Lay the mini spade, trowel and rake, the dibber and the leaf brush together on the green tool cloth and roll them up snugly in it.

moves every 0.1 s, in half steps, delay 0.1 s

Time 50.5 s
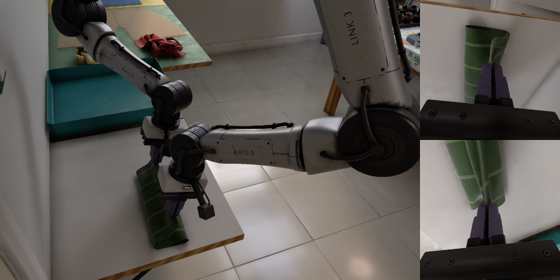C540 R470651410470595490411468468003e423577459 L484651369471595489410469468002e561566343

R536566515495500516500e569516485 L535564514495500516500
R522560507496500512500e558512487 L524558508496500512500
R515546507498500506500 L518546506497500508500
R505526504 L506526502
hold
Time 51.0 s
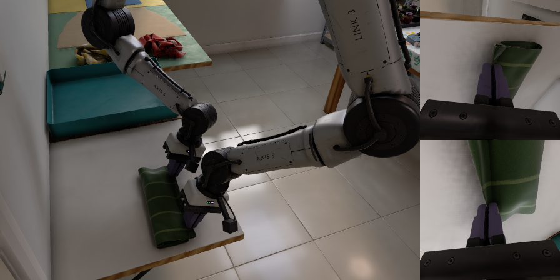C540 R477665413460591486415458470003e437579456 L491665372460591486415458470002e563568353

R500502500500500500500
hold
hold
R502496501500500500513 L500498500500500500513
R502494501 L503494500
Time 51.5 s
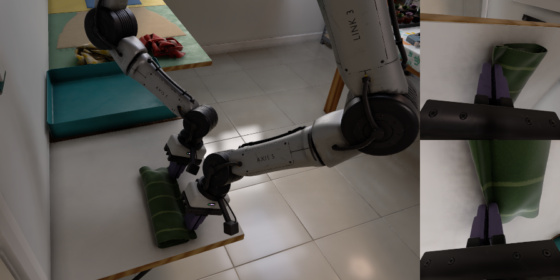C540 R477666413460591486415458470003e437580456 L491666372460591486415458470002e563568353

R503492500 L504492501
R503490500 L504490501
R504490501 L503490500
R506488502 L504488501
R509480505 L508480503
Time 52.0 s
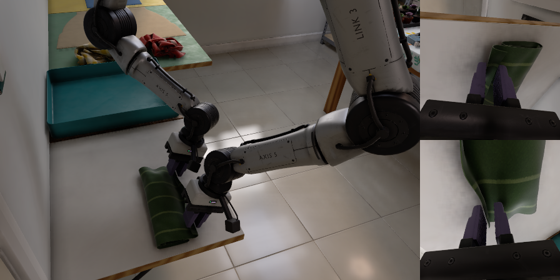C540 R478663413460591486415458470016e436579456 L492663372460591486415458470015e565566352

R511472506501500498514 L512472504501500498514
R505474506502500491500 L508474499503500492500
R494482505505500484500 L501482488505500484500
R480492507508500476500 L488492483508500476500
R472498506512500471500e443486512 L484498478510500470500
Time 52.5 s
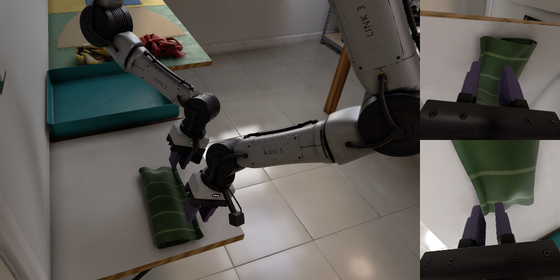C540 R478657415468594488411466469027e429578460 L493658371468594488412465469029e565565345

R471502508512500469500e440482512 L483502477512500469500
R468502506510500467500e442482513 L483502477512500469500
R471502508510500470500e448482515 L484502478512500469500
R474502508511500473500e456484512 L485502481509500472500
R485502503506500482500e472488506 L490500487506500482500
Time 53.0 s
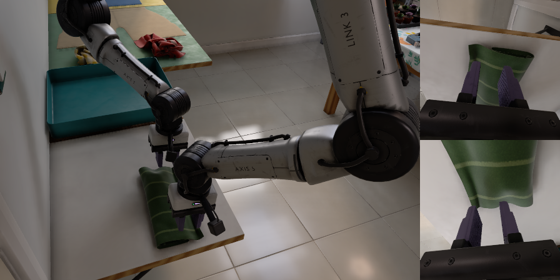C540 R471658417494600498406494467030e415574463 L489658365495600498406494467029e553568336

hold
hold
R503500500
R498502499500500500503 L498504499500500500503
R502520501 L500520500500500500503
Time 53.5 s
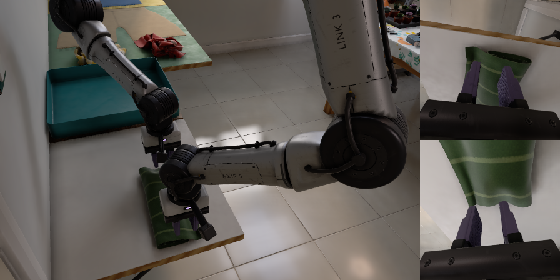C540 R469658417500600500406500467030e414573463 L488658364500600500406500467029e551568336

R504536501 L502538501500500500503
R506538502 L502540501500500500503
R503532500500500500495 L501532498500500500495
R500526500 L498524499
R500520500 L500520500
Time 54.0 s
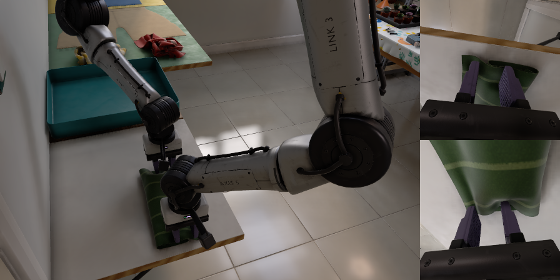C540 R470666417500600500406500467033e419575462 L488666364500600500406500467027e548570339

R500512500 L500512500
R500504500500500500490 L502506501500500500493
R502504501500500500500 L502506501
hold
hold
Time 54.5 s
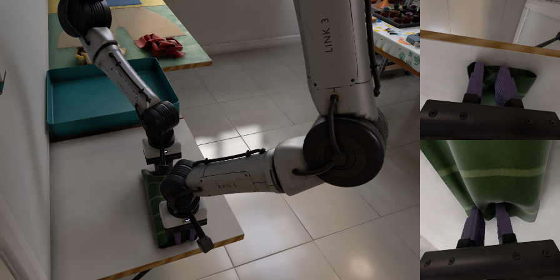C540 R470668417500600500406499467020e420575462 L488668364499600500406499467021e547571339

R502504504501500498493 L506506502500500497492
hold
hold
hold
R502504504500500500494 L507506500501500498494
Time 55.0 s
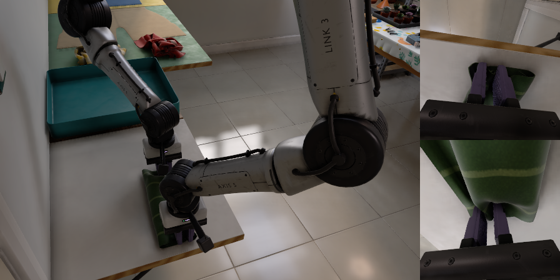C540 R470668417500600499406500467014e420575462 L488668364499600500406499467014e547571339

hold
L507506500
hold
hold
hold
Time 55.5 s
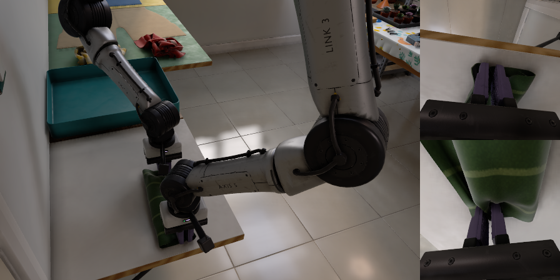C540 R470668417500600499406500467009e420576462 L488668364499600500406499467009e548571339

hold
hold
hold
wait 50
R500492503497500513500 L504494501494500511500
R500478503492500527500 L503482500491500525500
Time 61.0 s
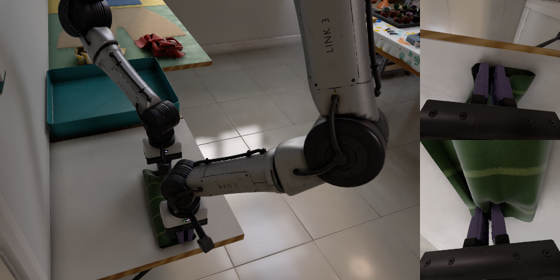C540 R470668417499600499406499467008e420576463 L488668364499600500406499467008e549570339

R502472501490500533495e514504498 L503474500487500533500
R497472498489500534500 L497472498487500533495
R492476497489500534500 L494474498489500534500
R496480499489500534500 L496478499489500534500
R494480498488500536500 L496480499488500536500
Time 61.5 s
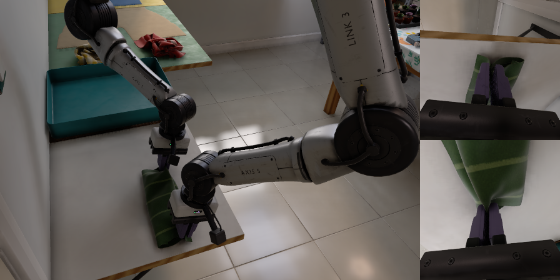C540 R469661417470595489411468468004e425577462 L488661364470595490411468468007e561566343

R496480499489500534500 L494482498488500536500
R499488502490500530500 L498490499490500530500
R504498501492500524500 L503498502492500524500
R510510503495500514500 L509508505495500514500
R514516505498500506500e523504490 L516516505
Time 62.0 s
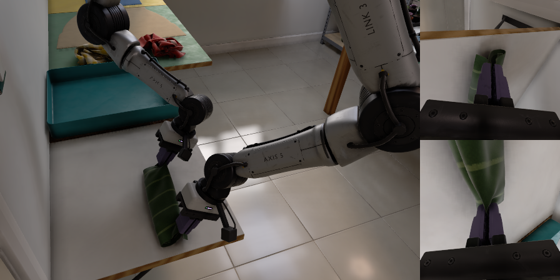C540 R469658417447583481422444472004e433579461 L487658364447583482422444473003e569564355

R516520505 L515520504
R516520505 L518520506
R520520507 L520520507
R520520507 L518520506
R518520506 L516520505
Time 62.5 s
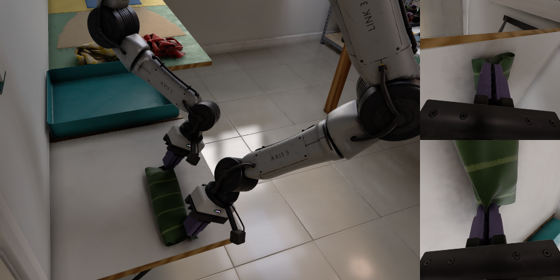C540 R474663418446582481423442473004e440580460 L492663365446582481423443473003e569565360

R515518507 L516518505
R509510505 L510512503
R504504501
hold
hold
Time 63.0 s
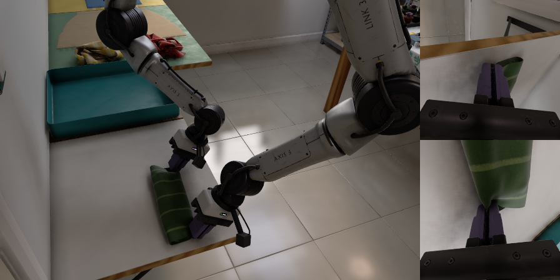C540 R476666419446582481423442473004e443581460 L494666366446582481423443473003e569565362

hold
hold
hold
hold
hold
